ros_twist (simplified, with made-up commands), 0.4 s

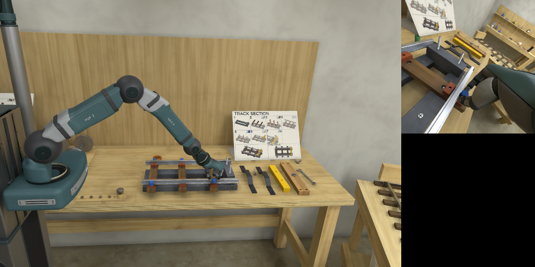R 682 238 86, -1 23 -97, 100 3 0, 5, tips 15 34 124, 15 62 125, 7 45 63. Base. Camera 476 -922 781, 11 92 -37, 99 -10 4

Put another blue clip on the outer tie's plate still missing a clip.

twist: {linear: {x: -0.001, y: 0.000, z: -0.015}, angular: {x: 0.00, y: 0.00, z: 0.00}}
gripper: {position: 0.000}
thumb: {thumb_x: 0.000, thumb_y: 0.000, thumb_z: 0.000}
index: {index_x: 0.000, index_y: 0.000, index_z: 0.000}
middle: {middle_x: 0.000, middle_y: 0.000, middle_z: 0.000}
cmd_vel: {linear: {x: 0.000, y: 0.000}, angular: {z: 0.000}}
